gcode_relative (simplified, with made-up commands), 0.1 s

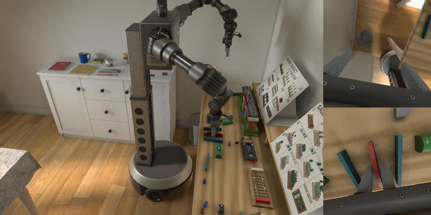R 400 -310 830, 0 0 -100, 0 -100 0, 18. L 482 440 1060, 0 0 -100, 0 -100 0, 110. Base. Camera 327 -1422 1716, -17 82 -54, 98 19 -3

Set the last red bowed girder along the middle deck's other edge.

G4 P0
